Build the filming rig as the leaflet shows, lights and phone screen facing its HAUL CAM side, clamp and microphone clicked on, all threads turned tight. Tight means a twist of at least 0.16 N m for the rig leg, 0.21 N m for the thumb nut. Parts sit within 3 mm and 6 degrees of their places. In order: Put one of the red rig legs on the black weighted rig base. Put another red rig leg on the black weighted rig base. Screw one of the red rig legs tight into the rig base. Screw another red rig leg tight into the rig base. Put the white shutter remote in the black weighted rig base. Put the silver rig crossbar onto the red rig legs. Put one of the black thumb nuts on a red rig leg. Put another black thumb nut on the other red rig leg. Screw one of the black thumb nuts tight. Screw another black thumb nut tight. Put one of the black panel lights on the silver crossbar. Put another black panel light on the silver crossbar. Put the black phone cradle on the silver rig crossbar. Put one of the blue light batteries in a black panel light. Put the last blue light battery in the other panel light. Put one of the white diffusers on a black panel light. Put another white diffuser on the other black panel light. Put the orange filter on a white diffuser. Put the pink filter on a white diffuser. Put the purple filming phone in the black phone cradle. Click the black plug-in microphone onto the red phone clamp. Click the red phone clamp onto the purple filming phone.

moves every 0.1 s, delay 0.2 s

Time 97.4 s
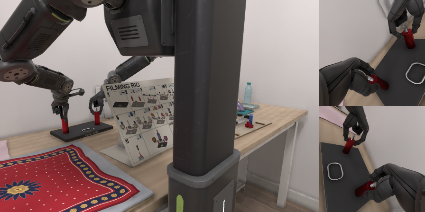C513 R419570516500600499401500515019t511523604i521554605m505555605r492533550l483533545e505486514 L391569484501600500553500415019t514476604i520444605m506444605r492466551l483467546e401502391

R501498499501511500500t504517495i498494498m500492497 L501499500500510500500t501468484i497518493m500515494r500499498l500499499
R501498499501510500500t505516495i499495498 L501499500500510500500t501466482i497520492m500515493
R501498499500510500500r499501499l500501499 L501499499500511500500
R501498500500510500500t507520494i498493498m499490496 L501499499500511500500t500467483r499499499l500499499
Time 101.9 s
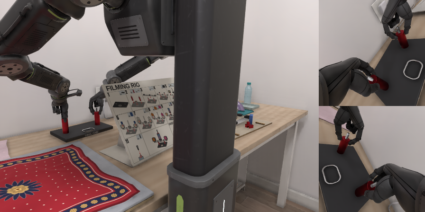C513 R419570516500600500404500527018t511523604i521554605m502554605r492533551l483533546e506488513 L391569484500600500541500409019t514475604i519444605m505443605r492466551l483467546e399498392

R501498500500510500500t505528488i498488496m501487494r500501498l500501499 L502499500500510500500t502466483r500499498l500500498
R501498500500510500500t505525491i498489497m501488495l500501499 L502499500500510500500m499517492l500499498
R501498501500510501500t505523492i498490497m501489495 L503499500500510500500
R501498501500511501500t505522492i498491497r500501499l500501499 L503499500500511500500
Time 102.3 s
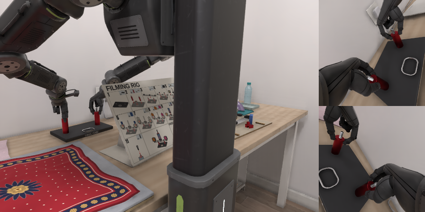C513 R419570516500600500408500538019t510523604i520554605m505555605r492534549l482533544e507490513 L391569484500600500531500405019t516475604i519444605m505444605r492466548l482467544e398496392

R501499501500511500500t505520493i498492497m500490496 L502499500500511500500t499467483m500516493r500499499l500499500
R501499500501511500500t506521493 L502499500500511500500
R501498500501510500500t507524492i498491497m499488495r499501499l500501500 L503499500500510500500
R501498500500510500500t508527490i498490497m499487495 L503499500500510500500
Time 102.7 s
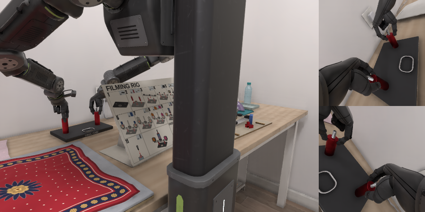C513 R418570516500600499413500549019t509523604i521553605m506555605r492535548l482534543e507492512 L391569484500600500519500402018t518474604i518443605m504445605r492465547l482465543e398494392

R501498501500510500500t509528489m499486494 L503499500500510500500t496467483
R502498501500511500500t510527490r500501500 L503499500500511500500
R502498501500511500500t511526491i497491497m498487495e494501497 L503499500500511500500t494468483i500516494
R502499501500511500500t512525491i497492497 L503499500500511500500
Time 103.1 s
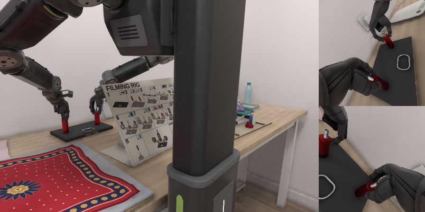C513 R418570516500600500418500558019t508523604i521553605m507555605r491536547l482535543e506494511 L391569483500600500509500400017t519474604i518443605m503445605r492464547l482465543e397493393

R502499500500510500500t512524492m498488495 L503499500500511500500t492468483
R501499500500509500500t512523492m499489496 L503499500500510500500
R501499499500507500500t513522492m500490496 Lt491468483i498514495
hold
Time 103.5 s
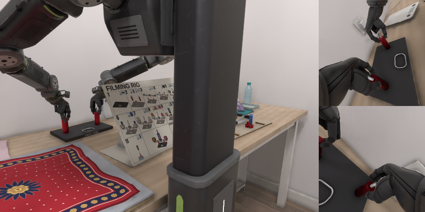C513 R418570516499600500425500567018t508523604i521554605m505555605r491536547l482535543e505494510 L391569483500600500497500400016t520474603i521444604m502446604r492464547l482465543e397493394

Rt514523492 Lt490468483
hold
Lt489468483m502515493
Rt513521493 Lt493470485i497513496
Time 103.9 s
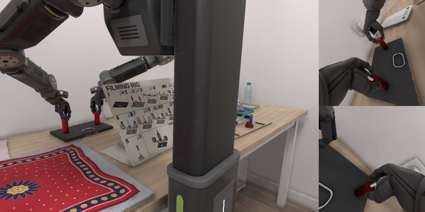C513 R419570516499600500428500570018t508523604i521554605m505555605r491536547l482535543e505495510 L391569483500600500494500400016t519474604i521444604m502446605r492464547l482465543e398493394

Rt507510498i499496499m500495498 Lt495486496i499506499m501507498
R501499500500500500500t500499500i500501500m500500501 Lt501500500i501500500m499500500
Rt500499500m500501500 Lt500501500i501499500m500499500
R501499500t500499500i500502500m500501500 Lt500501500i500498500m500498500
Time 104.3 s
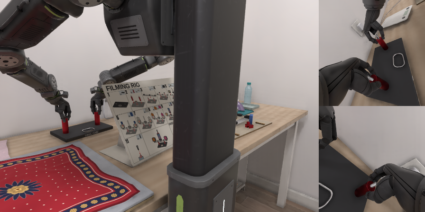C513 R418570516499600500428500570020t507522604i521555605m506556606r491536547l482535543e505495510 L391569484500600500493500400018t520475604i521444605m502446605r492464547l482465543e398493394

R501499499500489500500t501499500i500502500m500502499 L502499499499489500500t499501500i500497500m500498500e500502499
R501499499500473500500t501497500i500504500m500504500 L502500499499473500500t500502500i500496500m500496500
R501499499500460499500t503495500i500504500m500504500r500498502l500499503 L502499499499460500500t500503499i500498500
R501499499500453500500t505502500i499499500m500498500r500498507l501498506e499475511 L501498500501453500500t495501500i499500501m501498500r500501504l500501503
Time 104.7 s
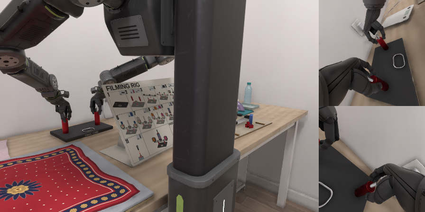C513 R418570516500600500421500562026t508520604i521558605m506558605r491536547l482535543e506494511 L392570484500600499503499400023t519478604i521441605m502442605r492464547l482465543e397494393

R501498500500462501500t504506500i499495500m500494499r500498508l501498506 L500498500502462501500t493497500i499504500m504504500r500502508l501502507
L499498500502476501500i499504500m503504500
R500497500t501505500i500496500m500500499 L499499499i499505500m502499500
Rt501510497i499496499m500496498r500500499 Lt499501500i500504500
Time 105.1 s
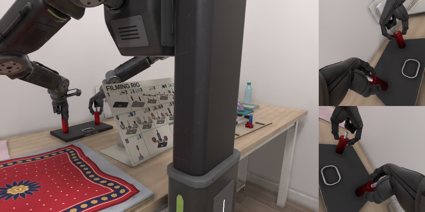C513 R418570516500600500403500522023t512521605i520556605m506556605r492534555l482533549e506487514 L392569484501600500545499411023t514478604i520443605m505442605r492466554l482467549e400499392

Rt502524492i498490497m499489496r500500498l500500498 Lt499498500i499500500m500503500
Rt503535483i497483493m499483492r500500497 Lt501483495i499507498m500510497r500500499l500500499
R500498498500502500500t503535483m499483493 L500499499500503500500t502475491i498512496m499514495r500500497l500500498
R500498498500505500500t504536482i498482493m499483492r500500498l501500498 L500499499500506500500t502477491i498511496m499512495
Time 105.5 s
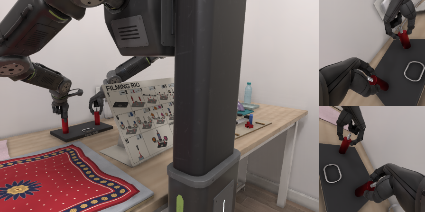C513 R419570516500600500402500521019t513523604i520555605m505555604r492534553l482533548e506487514 L392569484501600500548500412021t513477604i520444605m505442605r492466555l482467550e400499392

R500498499500508500500r500500498 L499499499500508500500t502475490i498512496m499513495r500500498l501500498
R500498499500510500500t504535483m500483493r500500498l501500498 L499499499500509501500t502472487i498514495m500515494r500500498l501500498
R500498499501510500500t504534484i497484494m501484493r500500498l500500498 L499499498500510500500t503468485i498515494m500516493r500500498
R500498499501510500500t505532485i497485494r500500498 L500499498500510500500t502467483i498516494m500517493r500500498l500500498
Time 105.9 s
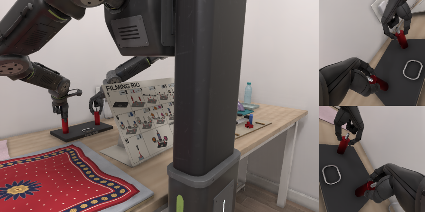C513 R419570516500600499404500528018t511523604i521554605m504555605r492533551l483533546e506488514 L392569484501600500541500409019t515476604i520445605m504444605r492466552l483467547e399498392

R500498499500510500500t505529487i498487495m499486494r500500498l500500498 L500499499500510500500r500500498l500500498
R500498499500510500500t505527489i498488496m498487495r500501498 L500499499500510500500i497517494r500500498
R500498499500510500500t505523492i498491497m499489496l500501499 L500499499500510500500t499468484l500499498
R501498500500510500500t506525491i498490497m499488496 L500499499500510500500
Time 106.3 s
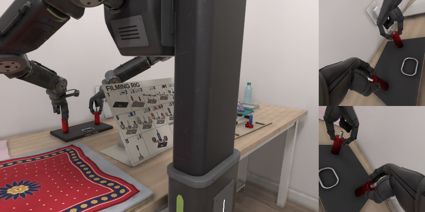C513 R418570516500600500408500538019t509523604i521553605m505555605r492534549l482533544e507490513 L391569484500600500531500405018t517475604i520445605m504444605r492467549l483467545e398497392

R501498500500511500500t506524491i498491497r500501499 L500499499500511500500r499499499
R501498500500511500500t506523492m499489496l500501499 L500499499500511500500
R501498500500511500500 L501499499500511500500t496469485m501515493l500499499
R501498500501510500500t508524492i498490497m500487495r499501499 L501499499500510500500
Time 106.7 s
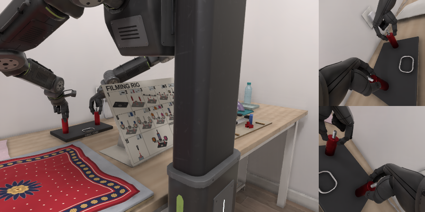C513 R418570516500600499413500549019t508523604i521553605m505556606r492535547l482534543e507492512 L391569484500600500519500402017t519475604i519444605m504445605r492466548l482466543e398495392

R501498500501510500500 L501499499500510500500t493470485m501514493r500499499
R501498500500510500500 L502499499500510500500
R501498500500511500500t510523492i497492497m499488495r500501500 L502499499500511500500t491470486i499517494m500513494r500499499
R501498500500511500500t511521493i497493498m499489496 L502499499500511500500
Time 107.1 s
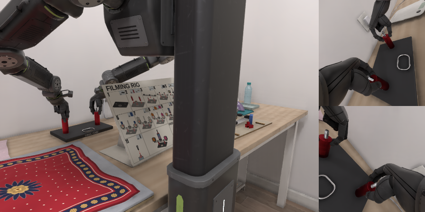C513 R418570516500600500418500558018t507523604i521552605m506556606r491536547l482535543e506494511 L391569484500600500509500400018t520475604i518444605m504445605r491465547l482465543e397494393

R501499500500511500500t512520494i497494498 L502499499500511500500t490470485r500499500
R501499500500510500500t513519494m499490496e493502496 L502499499500511500500
R501499499500508500500 Lt488471485
Rt513519494i498492497 L500499499500505500500
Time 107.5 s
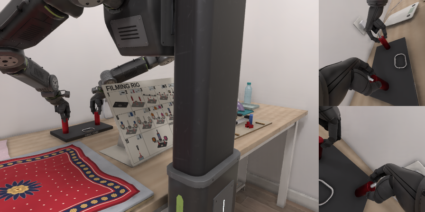C513 R418570516499600500426500567019t507523604i520554605m505555606r491536547l482535543e505495510 L391570484500600500497500400016t519474604i519445605m503445605r492464547l482465543e397494394

Rt513521493i498490497m500490496
Rt514523492m500489496 Lt488471486i499514495m501514494
Rt514524491i498488496m500488495
hold
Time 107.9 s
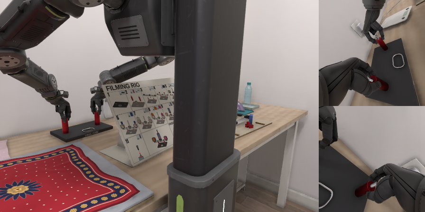C513 R419570516499600500428500570019t508523604i520554605m505555606r491536547l482535543e505495510 L392570484501600500493500400016t519474604i520446605m503445605r492464547l482465543e398494394

Rt514523491i497489496m499489495 Lt487472486i498512495
Rt513521493i497490497m499490496 Lt492474488i498510496m501513494
Rt506510498i499495499m500495499 Lt495489497i499504499m501506498
Rt500499500i501500500m501500500 Lt500501500i500499500m501500500
Rt500499500i500501500m500501500 Li500499500m500499500
Rt501499500i500502500m500501500 L500498498t499501500i500499500m500498500
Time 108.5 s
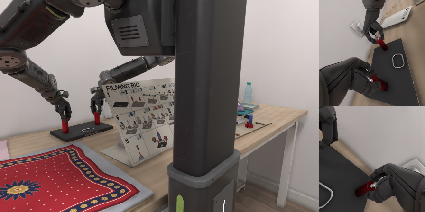C513 R418570516499600500428500569020t507522604i521555605m506556606r491536547l482535543e505495510 L391569484501600500493500400018t520475604i521446605m503445605r492464547l482465543e398494394

R501490499t501499500i500502500m500502500 L501489498t498501500i500498500m499498500
R501478499t501497500i500504500m500504500 L501476499t498503500i500496500m499496500e492486496
R502462499t503495500i499504500m500505499r500499503l500499503 L501459498500499500500t495506500i499495500m501495500r500500503l500501503e486476492
R503450500t504496500m500503499 L502446497t494506500m502497500r500501503e483469490
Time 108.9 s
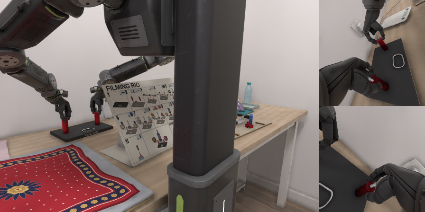C513 R418567516499600500428500570026t508520604i521558606m506559606r491536547l482535543e505494510 L391567484500600500493500400023t519478604i521442605m503441605r492464547l482465543e397492393

R511445503t504499501m500501500r500498505l500499505 L503437493500496500500t496503500r500502506l500501505
R520445507t502500500i500501500r500500503l500499502e521471519 L506435488500492500500t498501500l500501502
R530450511t501501500m500499500r500501503l500500501e532470520 L508435482500488500500r500500503l500500501
R538455514r500500502l501500501 L509436478500485500500t499500500r500500502l500500501
